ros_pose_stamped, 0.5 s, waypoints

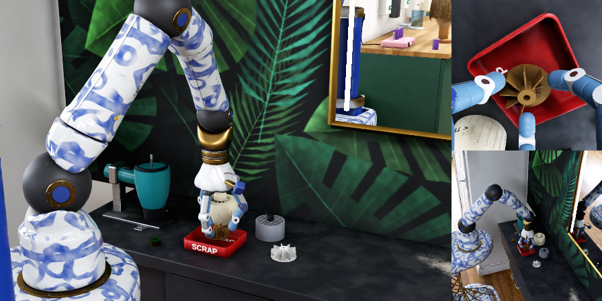R 437 -122 894, 0 -1 -100, -44 90 -1, 48, tips 0 -32 146, 29 15 146, -27 16 146. Base. Camera -781 -666 1481, 88 38 -30, 39 -92 0
pose: {position: {x: 0.4370, y: -0.1220, z: 0.8938}, orientation: {x: 0.225, y: -0.974, z: 0.005, w: 0.002}}
gripper: {position: 0.0480}
thumb: {thumb_x: 0.0000, thumb_y: -0.0320, thumb_z: 0.1461}
index: {index_x: 0.0285, index_y: 0.0150, index_z: 0.1463}
middle: {middle_x: -0.0274, middle_y: 0.0160, middle_z: 0.1461}
base: {forward: 0.0000, left: 0.0000, turn_left: 0.000}

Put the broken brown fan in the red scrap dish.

pose: {position: {x: 0.4370, y: -0.1221, z: 0.8735}, orientation: {x: 0.225, y: -0.974, z: 0.007, w: -0.002}}
gripper: {position: 0.0332}
thumb: {thumb_x: 0.0000, thumb_y: -0.0210, thumb_z: 0.1427}
index: {index_x: 0.0162, index_y: 0.0045, index_z: 0.1414}
middle: {middle_x: -0.0176, middle_y: 0.0083, middle_z: 0.1427}
base: {forward: 0.0001, left: 0.0001, turn_left: 0.000}
